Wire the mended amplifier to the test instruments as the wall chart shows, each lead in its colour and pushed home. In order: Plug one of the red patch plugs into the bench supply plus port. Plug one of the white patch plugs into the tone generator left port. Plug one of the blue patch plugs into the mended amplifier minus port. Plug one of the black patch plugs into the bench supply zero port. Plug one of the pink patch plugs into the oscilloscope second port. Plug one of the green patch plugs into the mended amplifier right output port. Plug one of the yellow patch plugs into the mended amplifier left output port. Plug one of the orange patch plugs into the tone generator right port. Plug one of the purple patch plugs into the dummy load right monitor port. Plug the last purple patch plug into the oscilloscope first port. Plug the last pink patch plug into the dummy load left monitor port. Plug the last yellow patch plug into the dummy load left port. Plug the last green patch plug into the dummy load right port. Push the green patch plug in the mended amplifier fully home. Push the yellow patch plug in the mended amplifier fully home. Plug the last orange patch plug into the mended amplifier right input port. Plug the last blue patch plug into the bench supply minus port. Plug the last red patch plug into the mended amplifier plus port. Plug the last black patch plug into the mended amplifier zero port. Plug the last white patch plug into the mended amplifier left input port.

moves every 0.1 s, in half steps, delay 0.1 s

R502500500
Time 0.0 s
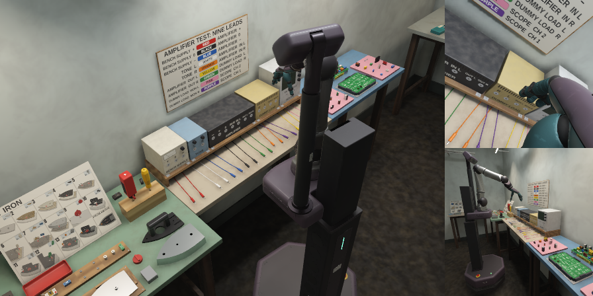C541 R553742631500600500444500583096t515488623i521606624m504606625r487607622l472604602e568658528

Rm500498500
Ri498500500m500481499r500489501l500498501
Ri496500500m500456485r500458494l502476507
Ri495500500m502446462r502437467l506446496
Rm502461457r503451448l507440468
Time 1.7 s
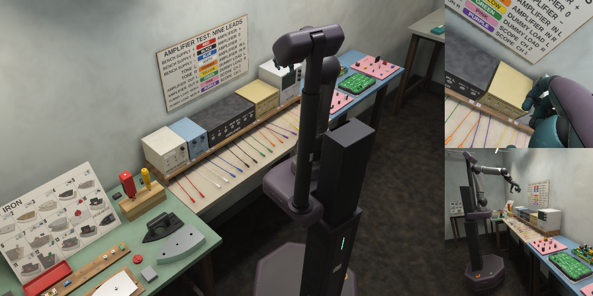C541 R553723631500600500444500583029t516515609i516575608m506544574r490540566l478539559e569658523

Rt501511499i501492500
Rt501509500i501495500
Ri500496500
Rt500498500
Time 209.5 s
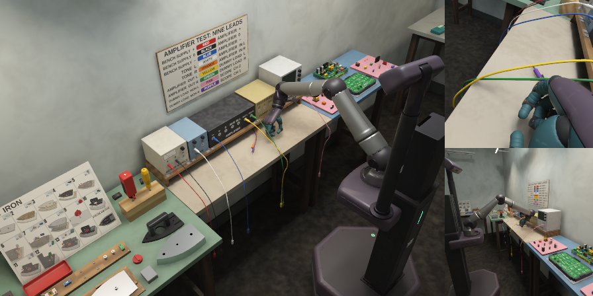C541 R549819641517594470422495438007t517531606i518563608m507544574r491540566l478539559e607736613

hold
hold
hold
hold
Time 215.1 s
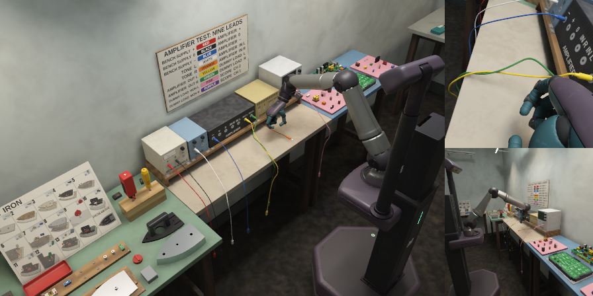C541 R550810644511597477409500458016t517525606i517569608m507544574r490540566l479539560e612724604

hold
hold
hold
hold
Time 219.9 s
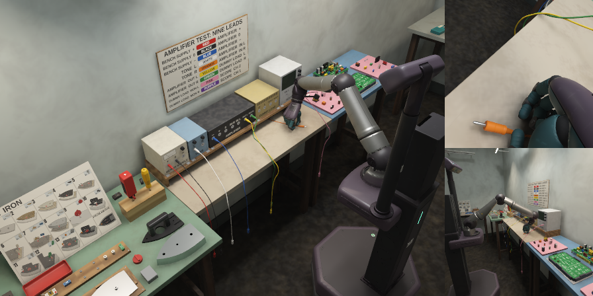C541 R576828665514599498436507423008t517530605i518564607m506544573r490540565l479539558e617735618

R485502464490490487500
R483502464491490489500
R486502470493492491500
hold
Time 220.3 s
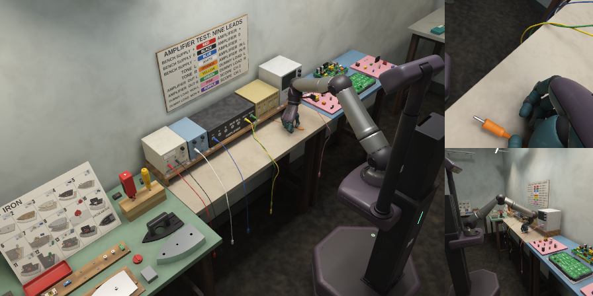C541 R574827658521598494442507419014t517525607i517566607m506544574r490540566l478539560e613736617

Rt500501500
R499502494
Rt500502500
Rt500502501
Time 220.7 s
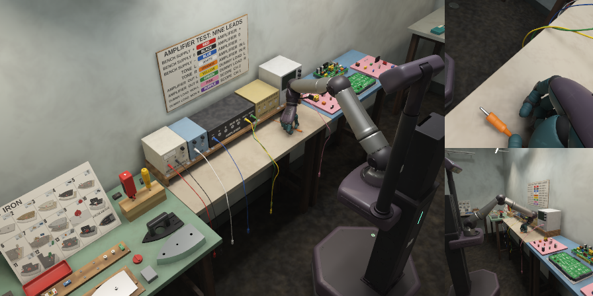C541 R574827657522597493443508418013t518526606i517566607m506544574r490540566l478539560e612736617

hold
hold
Rt500502500
hold
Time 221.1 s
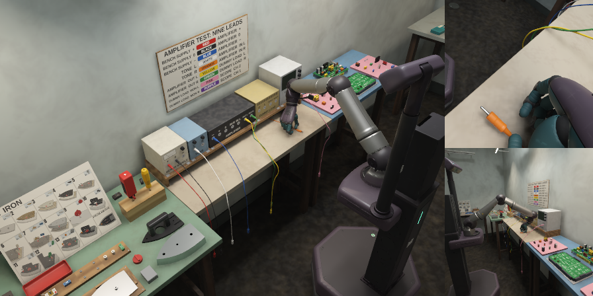C541 R574827657522597493443508418013t518526607i517566607m506544574r490540566l478539560e612736617

Rt500503500
hold
hold
hold
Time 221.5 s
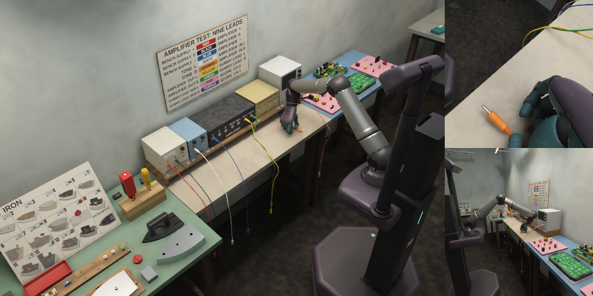C541 R574827657523597493443508418012t518528607i517566607m506544574r490540566l478539560e612736617

Rt499502500
hold
hold
hold
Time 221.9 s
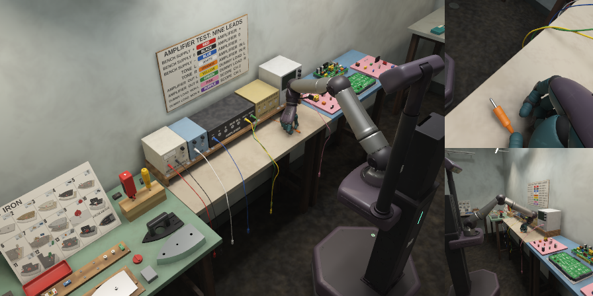C541 R574827657523597493443508418011t517529606i517566607m506544574r490540566l478539560e612736617

hold
hold
Rt500501500
Rt500500501
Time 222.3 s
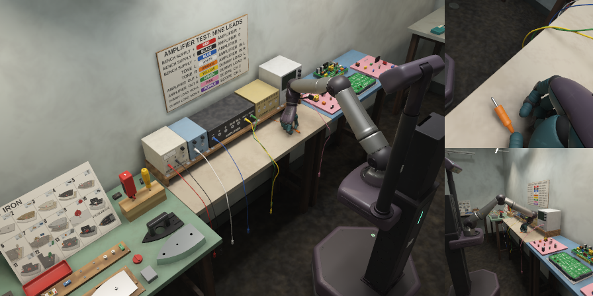C541 R574827657522597493443508418011t517529606i517566607m506544574r490540566l478539560e612736617

Rt500500501
hold
hold
hold
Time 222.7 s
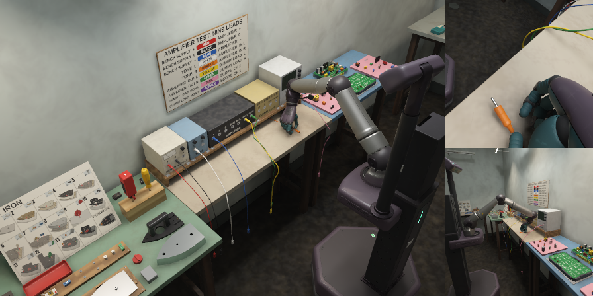C541 R573827657522597493443508418011t517529606i517566607m506544574r490540566l478539560e612736617

Rt500499500
hold
hold
hold
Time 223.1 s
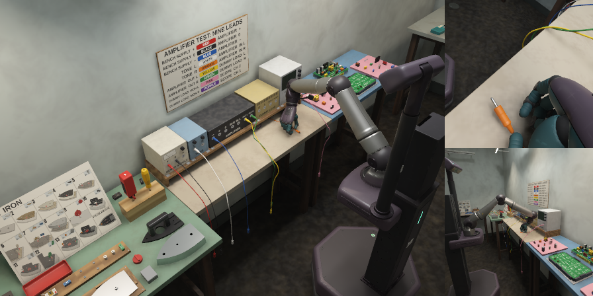C541 R573827657522597493443507418011t517528606i517566607m506544574r490540566l478539560e612736617

hold
hold
Ri500501501
hold
